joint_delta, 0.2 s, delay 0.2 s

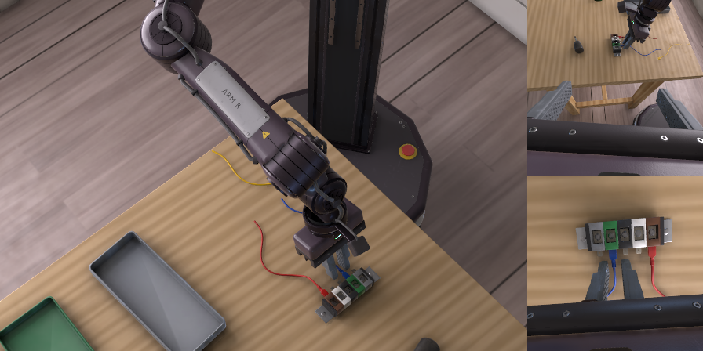R joints 71 1 -81 58 -71 -21 -94, 553 98 22, 16 21 -96, 80 -59 0, 16. L joints 49 134 -58 125 -22 50 -101, 370 388 299, 49 -58 -65, -74 -67 5, 110. Torso joints 758. Camera 1154 158 1381, -48 -14 -87, -23 97 -3

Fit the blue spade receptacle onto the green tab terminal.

R504503503507491500506500 L500500500499500501500500
